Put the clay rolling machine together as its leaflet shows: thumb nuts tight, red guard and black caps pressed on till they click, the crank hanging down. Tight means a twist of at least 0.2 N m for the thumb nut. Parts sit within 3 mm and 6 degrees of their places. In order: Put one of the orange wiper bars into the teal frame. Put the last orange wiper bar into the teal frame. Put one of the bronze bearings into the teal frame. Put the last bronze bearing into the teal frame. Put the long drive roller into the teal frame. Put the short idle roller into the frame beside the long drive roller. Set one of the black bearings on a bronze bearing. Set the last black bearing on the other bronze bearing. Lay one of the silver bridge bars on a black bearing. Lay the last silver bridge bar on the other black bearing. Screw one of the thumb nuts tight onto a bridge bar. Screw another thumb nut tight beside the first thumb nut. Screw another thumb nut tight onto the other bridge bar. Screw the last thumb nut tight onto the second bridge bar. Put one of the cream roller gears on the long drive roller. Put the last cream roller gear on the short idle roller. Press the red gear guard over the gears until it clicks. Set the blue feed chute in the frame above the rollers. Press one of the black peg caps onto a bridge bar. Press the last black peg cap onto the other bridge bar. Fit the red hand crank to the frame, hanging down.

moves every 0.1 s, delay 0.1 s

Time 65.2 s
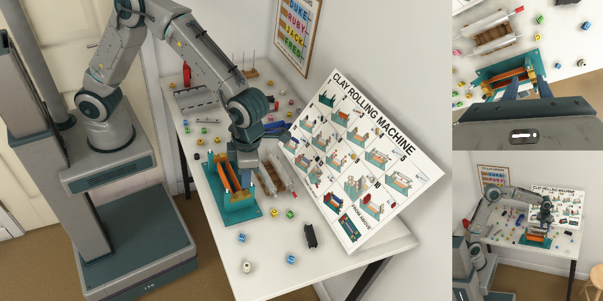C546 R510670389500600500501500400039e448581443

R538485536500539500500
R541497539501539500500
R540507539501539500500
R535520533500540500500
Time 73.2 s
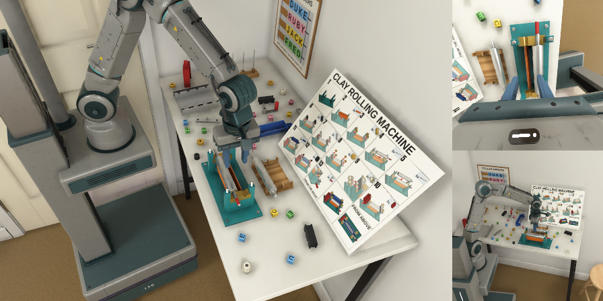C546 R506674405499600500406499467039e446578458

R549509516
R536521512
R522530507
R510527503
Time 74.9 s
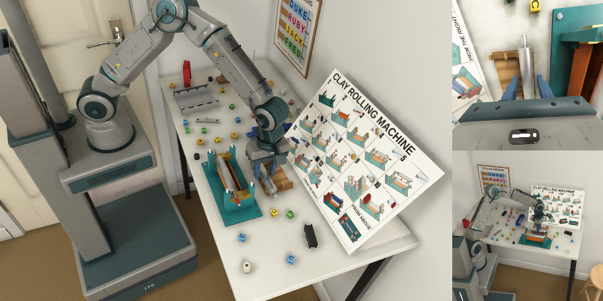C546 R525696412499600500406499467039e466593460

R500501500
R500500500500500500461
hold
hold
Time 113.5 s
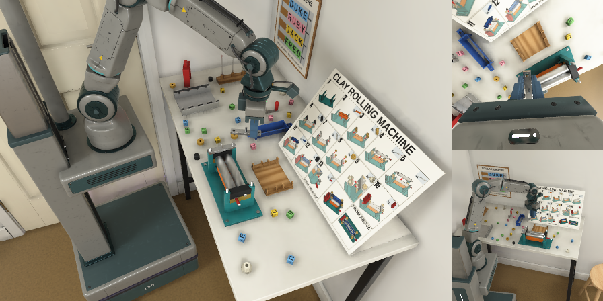C546 R515661416499600501492501400015e443576461

R490511442499477500500
R494515446500478500500
R497517453500481500500
R498517470499488500500
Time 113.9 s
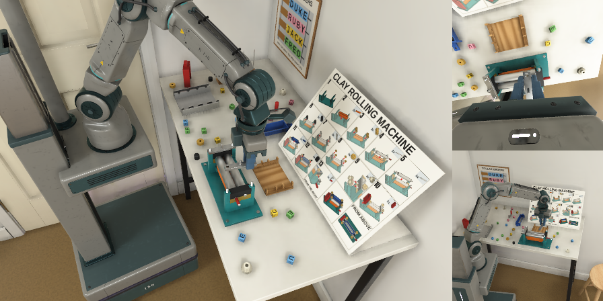C546 R511666392499600501525501403015e448580449

R499515487
R500508498
R500502500500500500500
hold
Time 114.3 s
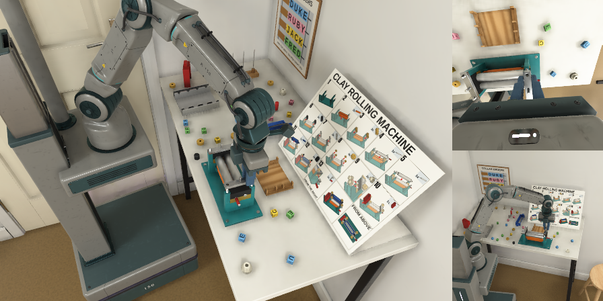C546 R511671387499600500532500405015e452583444

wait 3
R500501500
R500503501
R500505501
R500505501
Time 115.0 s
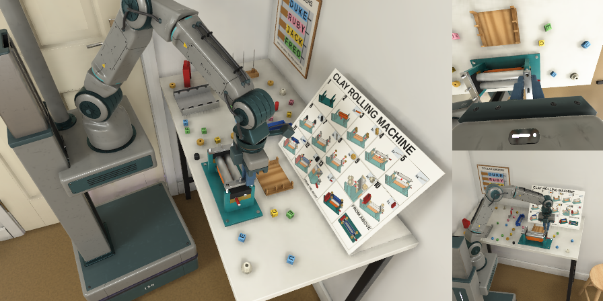C546 R511672387499600500532501405015e452583444

R500505500
R500504500
R500504500
R500505500
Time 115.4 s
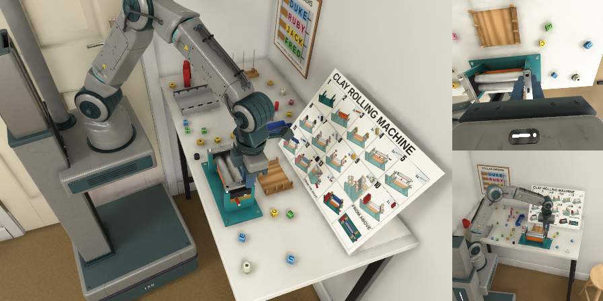C546 R511674387499600500532501405015e452584444

R500505500
R500505500
R500505500
R500505500e503502503
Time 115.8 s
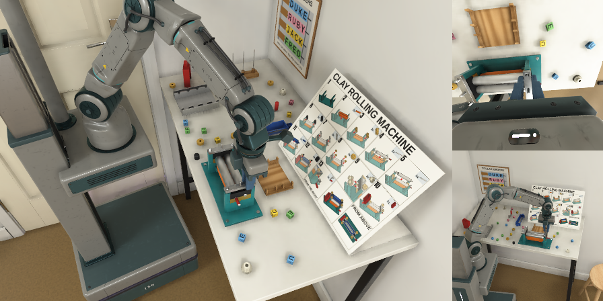C546 R511676387499600500532501405015e453584444

R500503500
R500501500
hold
hold
R500501500500500500514
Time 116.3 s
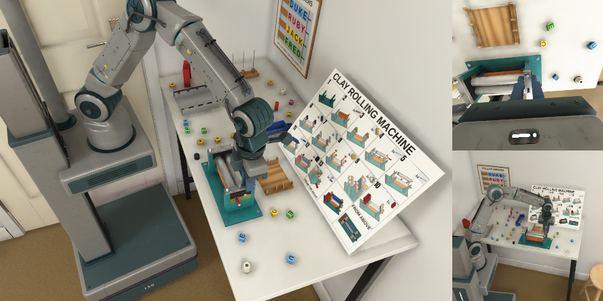C546 R511677387499600500532501405015e454585444

R500501500500500500509
hold
hold
R500496500
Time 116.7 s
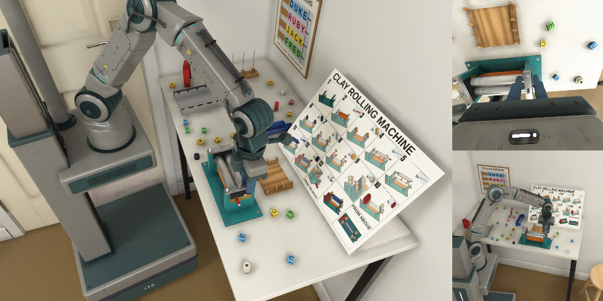C546 R511678387499600500532501405024e454585444

R500489500
R500485500
R500487500
R500492500
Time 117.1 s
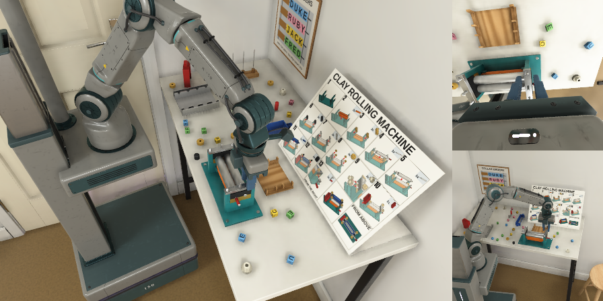C546 R511674387499600500532501405024e453584445

hold
R500499500
hold
hold
R498489504500498500515
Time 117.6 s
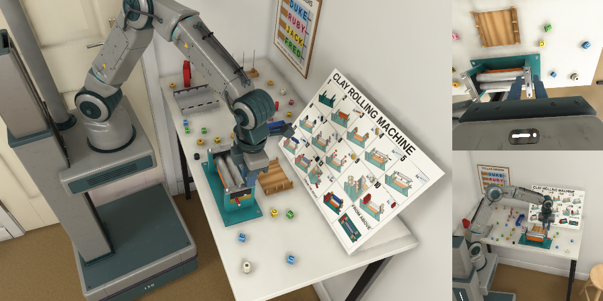C546 R511672387499600500532501405024e452584445

R494479511500496500500
R486476525500494500500
R478480539500493500500
R473487548500493500500
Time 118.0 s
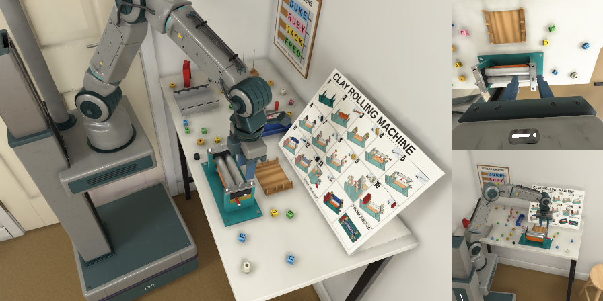C546 R508665392499600500537501407039e446579448

R471495550500493500500
R472499551500493500500
R472500551500493500500
R471500551501493500500
